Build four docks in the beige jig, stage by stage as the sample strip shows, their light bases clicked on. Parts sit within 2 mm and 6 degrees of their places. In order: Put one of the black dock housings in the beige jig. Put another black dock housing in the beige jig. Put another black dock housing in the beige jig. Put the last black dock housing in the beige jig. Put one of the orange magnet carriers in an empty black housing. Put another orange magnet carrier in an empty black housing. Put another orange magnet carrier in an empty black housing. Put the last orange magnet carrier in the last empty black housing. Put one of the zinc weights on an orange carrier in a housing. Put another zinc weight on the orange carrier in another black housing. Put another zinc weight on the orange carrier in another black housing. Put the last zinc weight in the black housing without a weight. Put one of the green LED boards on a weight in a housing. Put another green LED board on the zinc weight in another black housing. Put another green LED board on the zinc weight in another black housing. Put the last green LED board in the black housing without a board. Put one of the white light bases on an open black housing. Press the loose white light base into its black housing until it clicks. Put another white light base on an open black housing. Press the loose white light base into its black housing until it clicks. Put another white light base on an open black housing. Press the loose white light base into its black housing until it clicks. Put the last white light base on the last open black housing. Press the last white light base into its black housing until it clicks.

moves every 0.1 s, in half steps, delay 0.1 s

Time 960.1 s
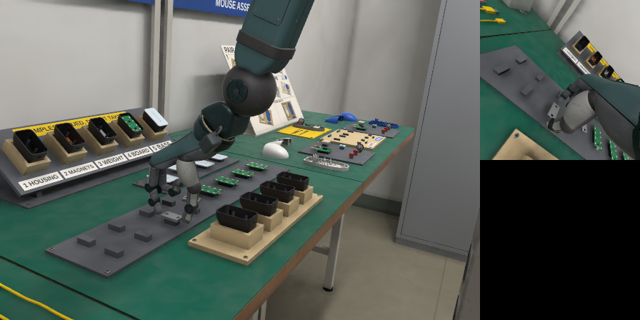C516 R481570415501600500413500549025t515519624i516575626m506544574e538437386

R500502500
hold
R500500500
Rt500505500i500494499
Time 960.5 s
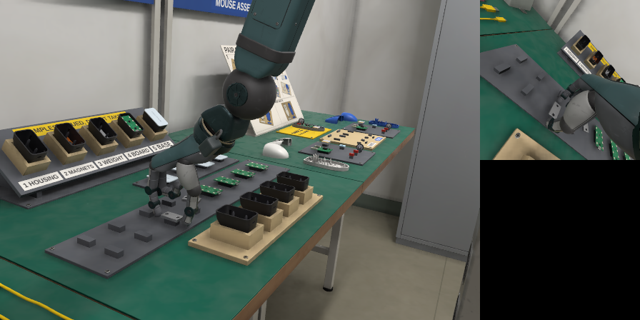C516 R481571415500600500413500549025t515519624i516575626m506544574e538437387

hold
Ri500494500
Rt500504500i500496500
Ri500496500
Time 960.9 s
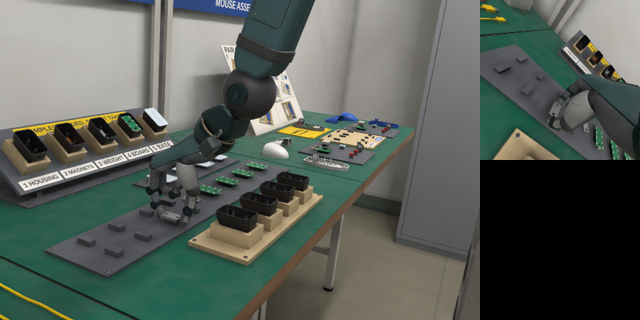C516 R481571415500600500413500549018t515523624i516569625m507544574e538437387

Rt500499500i500499500
Rt500503499i500496499m500500499
Rt500506499i500494499m500500497
hold
R500496500t501507499i501494499m500500497
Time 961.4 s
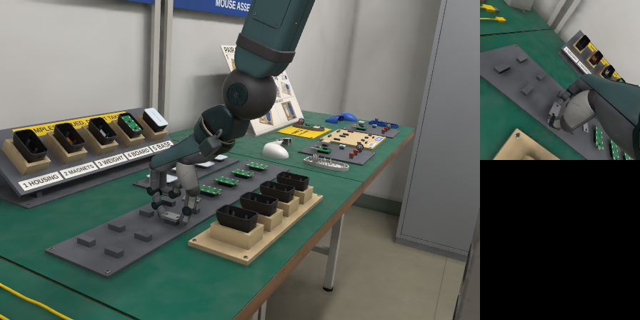C516 R481571415500600500413500549016t515524624i515567625m507544573e538437387

R500490500i501493499m500500497
R501482498t500507499m500500497
R504472498m500500497
R516452491
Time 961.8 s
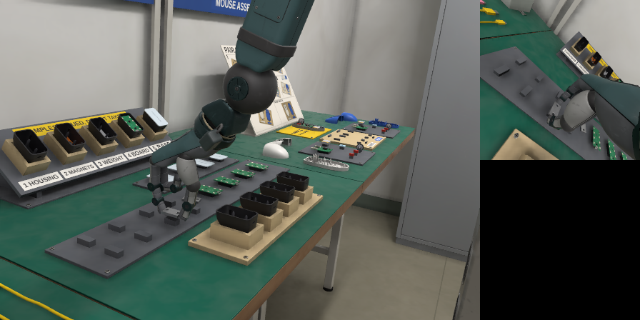C516 R481568414500600500413500549016t515524624i515567626m507544569e539436386

R531438482m500500497
R560446468
R582464456
R583486454i501493498m500501498
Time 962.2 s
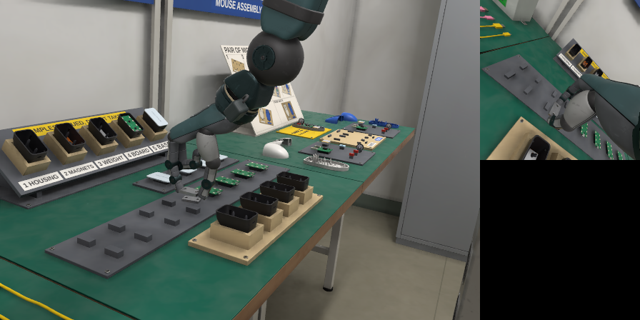C516 R491557409500600501413500549016t515524624i515567626m507544566e545424383

R573500459
R553506470
R534506482
R516504491
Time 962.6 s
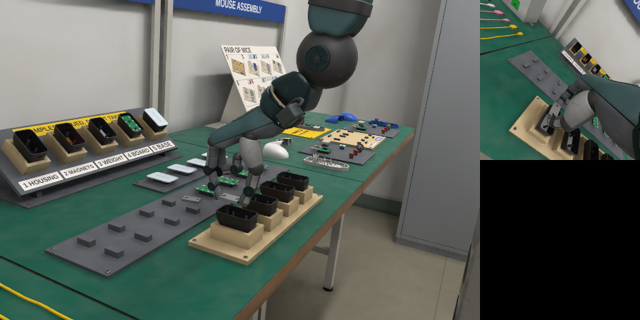C516 R505557402500600501413500549016t515524624i515567625m507545564e549418381

R505502496
hold
R500500500
B499500500
B493500500
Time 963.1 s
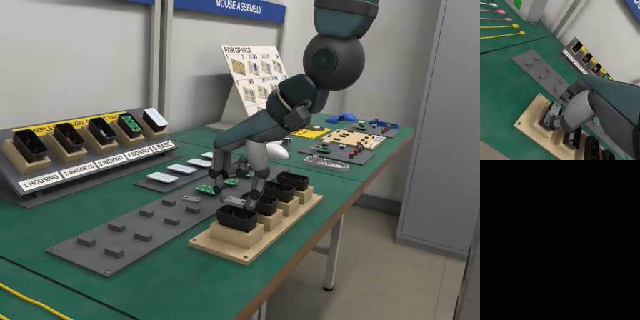C516 R506557401500600501413500549016t515524624i515567625m507545564e549418381

B481500500
B467500500
B455500500
B446500500
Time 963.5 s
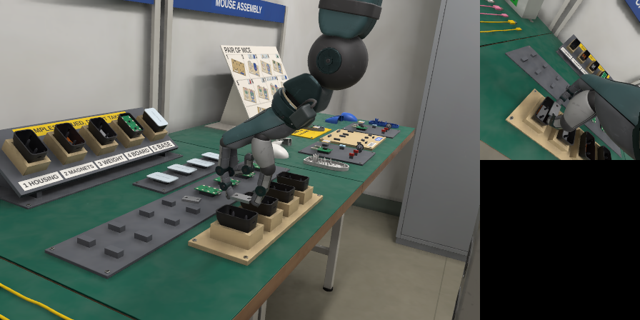C516 R509557407501600501413500549016t515524624i516567625m507545564e553418387

B440500500
B438500500
B438500500
B441500500
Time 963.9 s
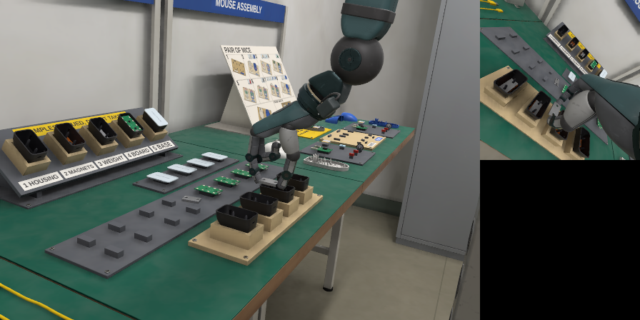C516 R522557429501600501413500549016t515524624i515567625m507545564e565418409

B448500500
B457500500
B469500500
B483500500
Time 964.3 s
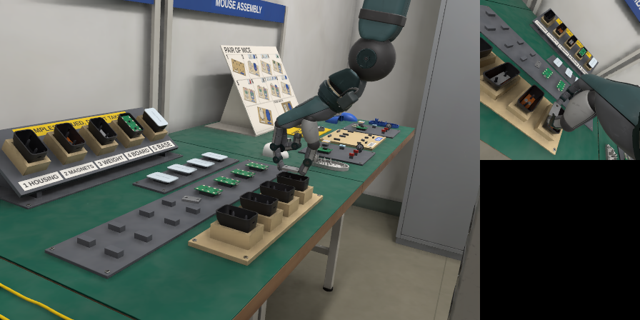C516 R533557449500600500413500549016t515524624i516567625m507545564e576418428

hold
hold
hold
hold
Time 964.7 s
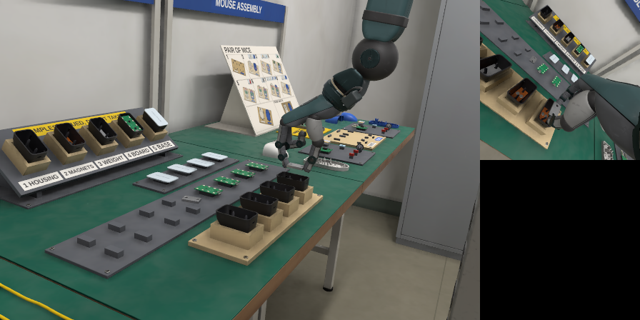C516 R535557452501600501413500549016t515524624i516567625m507545564e578418432

hold
hold
R500506500t501507499
R502514501501502503500
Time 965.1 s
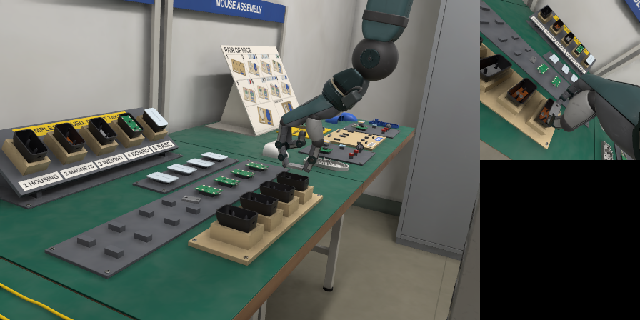C516 R535557453501600501413500549016t515524624i516567625m507545564e578418432

R502514501
R501512498
hold
hold
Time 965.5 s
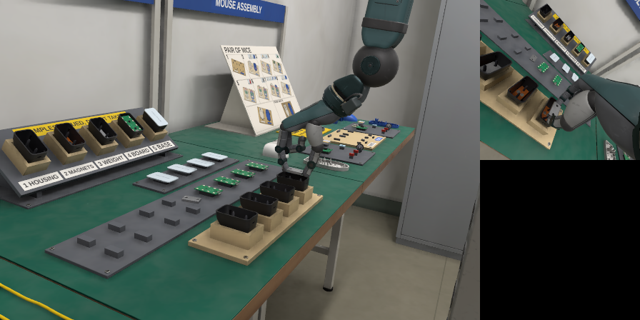C516 R535560453499600501413499549016t515524625i516567625m507545564e576421433

hold
Rt501504499i500497499
Rt500500499i500499500
Rt500498500i500502500
Rt500496500i501504500
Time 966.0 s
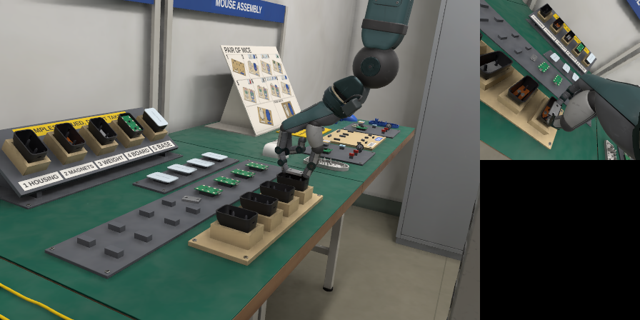C516 R535560453499600501413499549017t515524624i515568625m507545564e576421433

Rt500494500i500507500m500499502
Rt500496500m500499505
Rt500498500m500500506
Rm500500506
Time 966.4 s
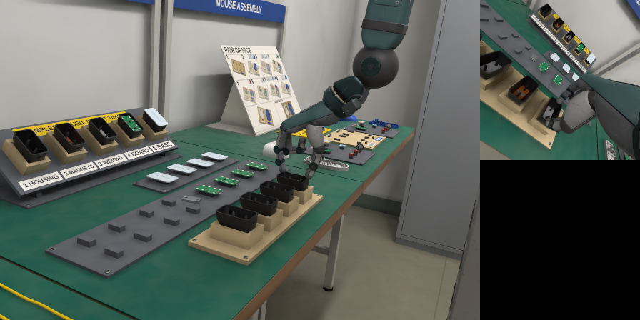C516 R535560453499600501413499549025t515519624i516574625m507544566e576421433

R500498500t500501500m499500505
R500492500
R500488500m500500502
R500486500
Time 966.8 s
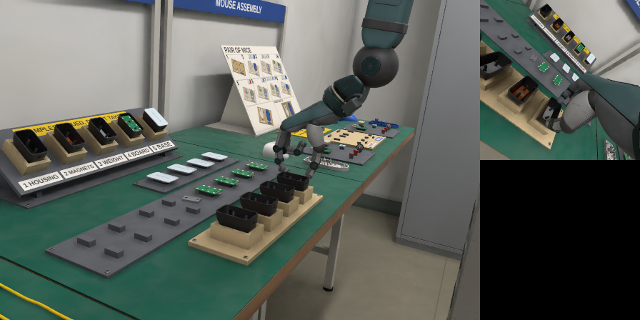C516 R535559453499600501413499549025t515519624i515575625m506544573e577420433

R500490500
hold
hold
hold
Rt500499500i500501500
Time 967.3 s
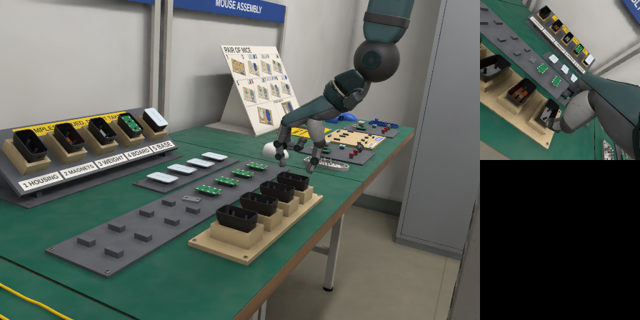C516 R535557453499600501413499549025t515519624i515575625m507544574e578419432

Rt500493501i500509501
Rt500482501i500520501
Rt500473500i500526499
Rt500475498i500522497
Ri500512497
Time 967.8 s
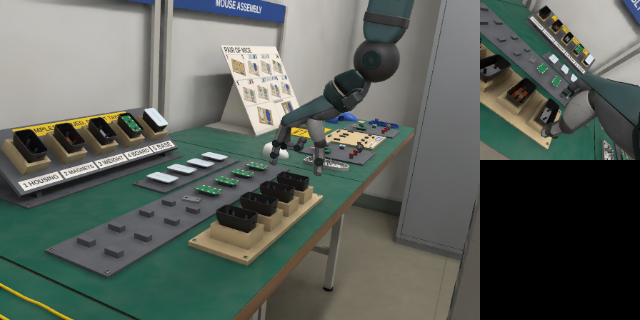C516 R535557453499600501413499549057t515498625i515598626m507544574e578419432

hold
hold
hold
R489498498500498500500t500515501i500489501
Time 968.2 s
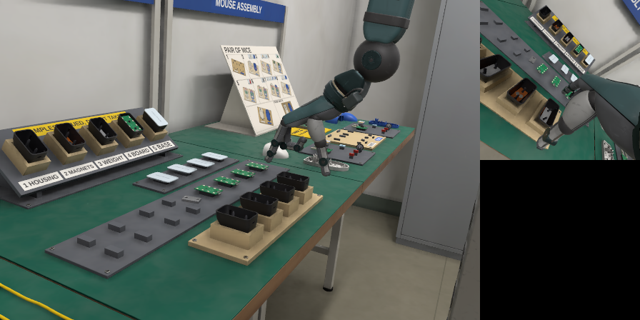C516 R535557453499600501413499549072t515488623i515606624m507544574e578419432

R477498495500496500500t500516500
R461500491500494500500t500515498i500487501
R443500484500490500500t500510493i500487490
R425500479500486500500t501512485i500486485
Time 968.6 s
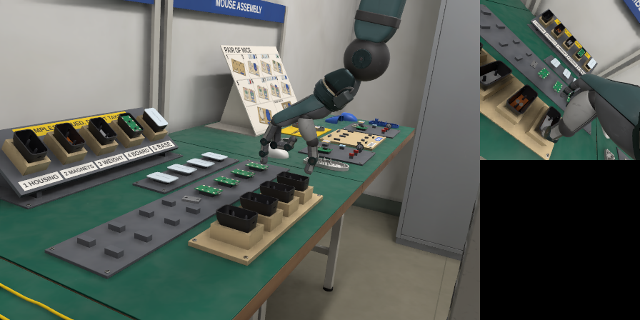C516 R529557451499600501411499546048t515505623i515592625m507544574e577419431

R410500476500484500500t501510485i501489483
R404502475501484498500t500507492i500496495
R404506475501484498500t500506495i501495496m500500499
R404514475502486501500t500502498i501497498m500500501
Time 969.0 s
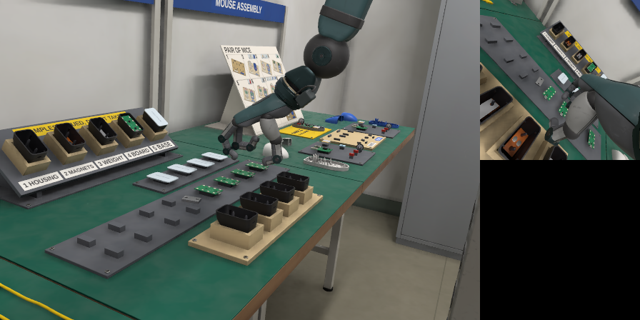C516 R510558447501600501407500536030t516516609i516578610m507544574e571423427

R408520475502486501500t500499500i500500499m500499500
R422524477503488499500t500500499i500500499m500500501
R438524481502490501500
R458520487502494501500i500499499
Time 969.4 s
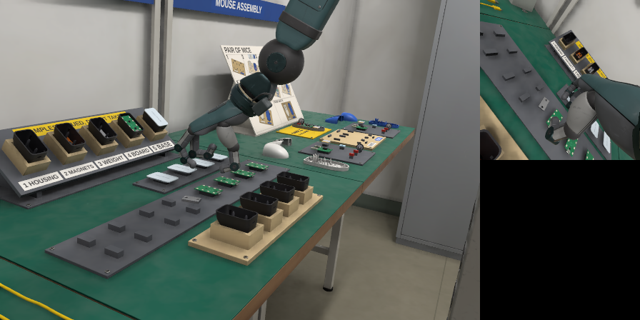C516 R492562442501600503404500527027t516518607i516576608m507544574e563432423

R474514492500496500500
R489508495
R497502498
hold
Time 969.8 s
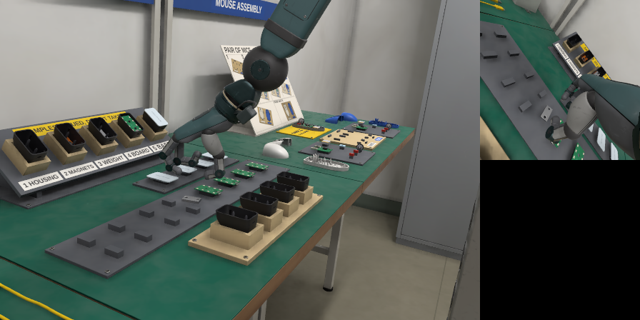C516 R487565441501600503403501524026t516519606i516575607m507544574e560438422

hold
R500510500
R500520500
R500534500
R497542501
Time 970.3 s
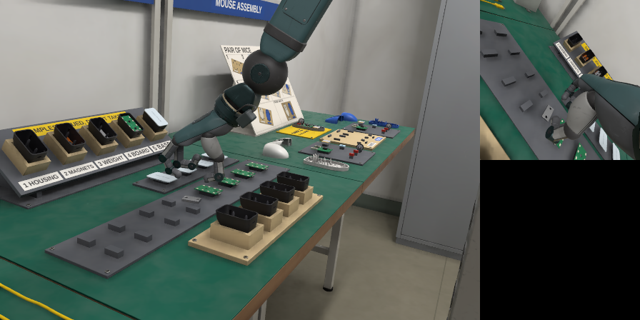C516 R487567441501600503403500524026t516519606i516575607m507544574e560439422

R500540500
R500532500
R500522500
R500512500
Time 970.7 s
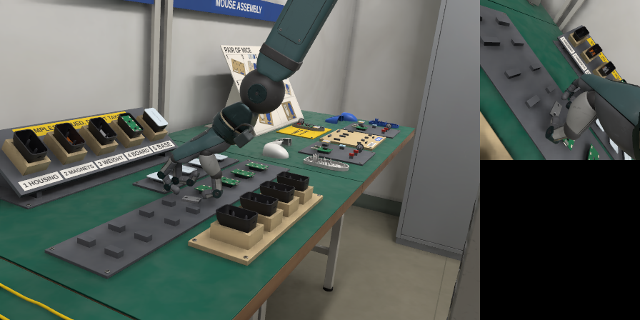C516 R487575441501600503403500524026t516519606i516575607m507544574e557446423

R500506500
hold
hold
Rt501504500i501496501
hold
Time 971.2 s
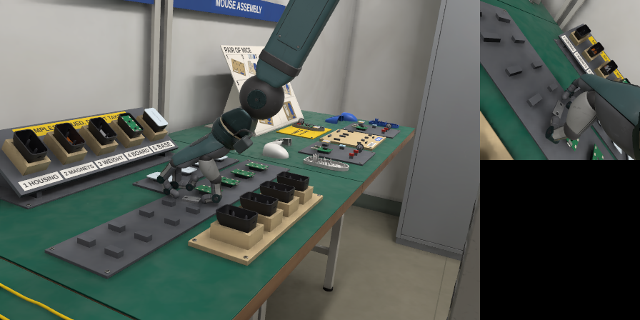C516 R486576441501600503403500524026t516519606i516575607m507544574e557447423

Rt501504500i501496501
Ri500495500
hold
Rt500501500i500496500
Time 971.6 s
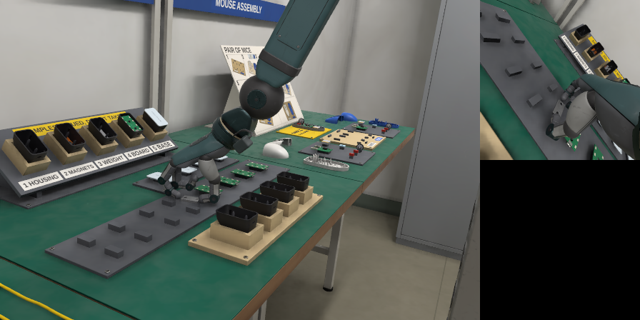C516 R486576441501600503403500524019t517523606i517571607m507544574e557447423

Rt500503500i500496501
Ri500501501
Rt500501500i500499500m500500499
Rt500502499i500498499m500500497
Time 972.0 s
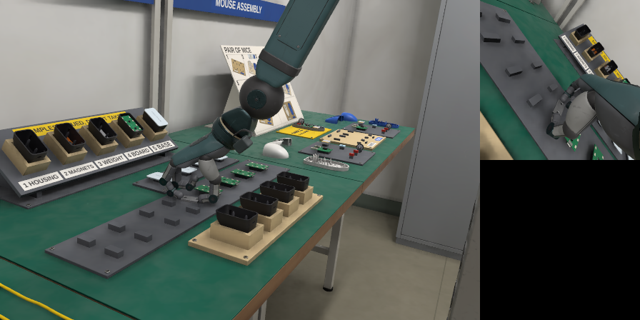C516 R486576441501600503403500524016t517524607i517568607m507544574e557447423

Rt500503499i500496499
R502498501m500500497
R502492501i500495499m500500497
R502484501t500504498i501494498m500500497
R506472502t500505498i501493498m500500497
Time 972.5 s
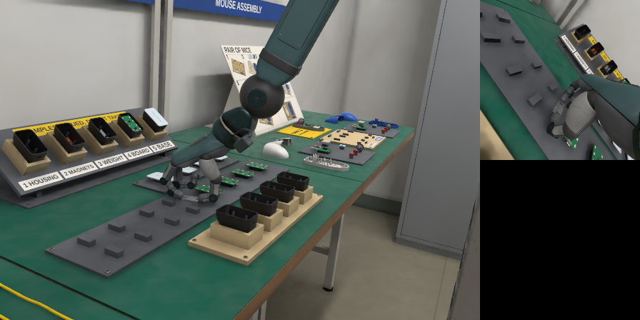C516 R487576441501600503403500524016t517525607i517567608m507544571e557447423

R522458507500502500500
R544448513500504500500t500506498i501492497m500500497
R569450522500508500500
R591462529500512500500t501508497i502491496m500500497
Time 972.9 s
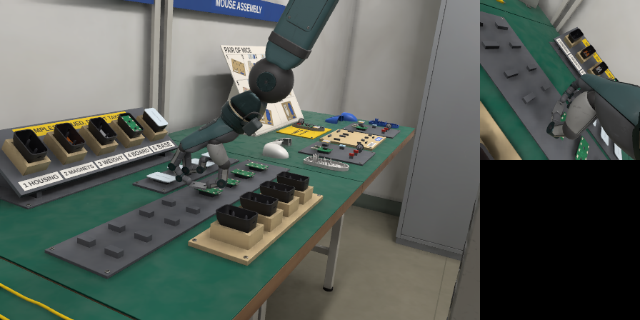C516 R491568442501600503403500526016t517525607i517567608m507544567e561438424

R602476534500514500500
R607486535500516500500
R607494535498516499500m500501498
R604498535499516497500
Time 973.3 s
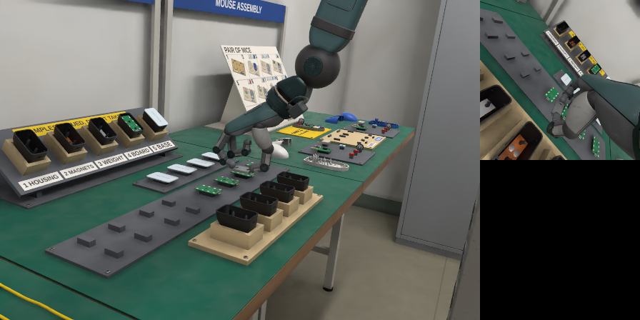C516 R512561449500600503406499535016t518525607i518567608m507544565e569427428

R594502531499516497500
R580502527500514500500
R558502522500510500500
R538500515501508498500
